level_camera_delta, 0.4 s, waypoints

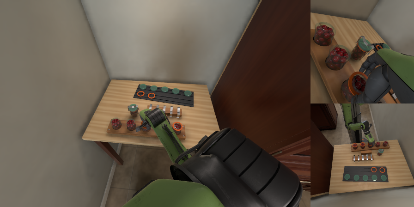R -56 608 349, 0 100 -1, -42 1 91, 56, tips 15 11 125, 23 82 125, 6 82 125, -10 40 65. Base. Camera 698, 0 77 64, 100 0 0

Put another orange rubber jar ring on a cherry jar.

R500500500500500500504t500497500i500503500m500503500r500500500 B500500500
